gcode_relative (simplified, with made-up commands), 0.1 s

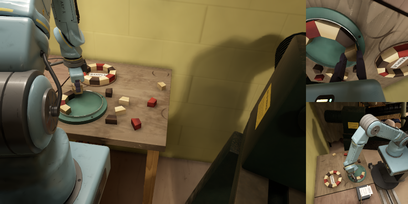R 535 121 55, 0 0 -100, 86 50 0, 24. Camera -157 -213 513, 81 4 -58, 11 -99 8

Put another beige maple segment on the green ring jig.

G91 G1 X-0.2 Y0.9 Z-3.8 A0.0 B0.0 C0.0 S0.4
